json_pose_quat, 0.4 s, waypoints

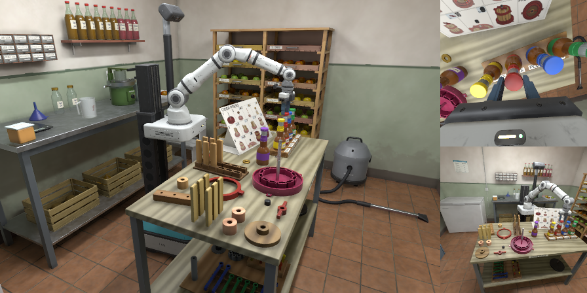R 704 143 233, -2 1 -100, 37 93 0, 40. Base. Camera 902 -1566 647, -32 88 -35, 94 34 0
{"arm": {"position": [0.704, 0.143, 0.233], "rotation": [0.010, -0.187, -0.982, -0.002], "gripper": 0.040}, "base": [0.000, 0.000, 0.000]}

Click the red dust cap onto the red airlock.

{"arm": {"position": [0.703, 0.143, 0.215], "gripper": 0.031}}
